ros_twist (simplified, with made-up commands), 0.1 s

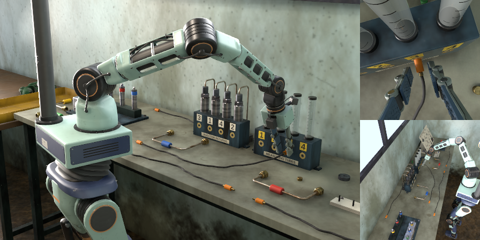R 660 -223 70, 38 8 -92, 20 -98 0, 32. Base. Camera -597 -1366 700, 54 78 -30, 82 -57 1

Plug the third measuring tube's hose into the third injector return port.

twist: {linear: {x: -0.071, y: 0.011, z: 0.105}, angular: {x: 0.00, y: -0.01, z: 0.04}}
gripper: {position: 0.032}
cmd_vel: {linear: {x: 0.000, y: 0.000}, angular: {z: 0.00}}
